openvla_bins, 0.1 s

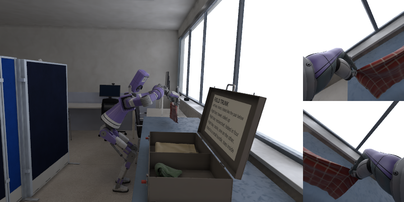R 266 40 2116, 23 96 14, 97 -24 4, 0, tips 11 44 124, 21 45 124, 4 55 128, -13 45 121. L 243 -2 2447, 23 96 13, -97 24 -3, 0, tips 15 -43 122, 21 -56 125, 4 -52 124, -12 -51 122. Base. Camera 543, 3 -99 -12

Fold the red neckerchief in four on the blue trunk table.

128 128 128 128 128 128 0 128 128 128 128 128 128 128 128 128 128 128 128 128 128 128 128 128 128 0 128 128 128 128 128 128 128 128 128 128 128 128 128 128 128
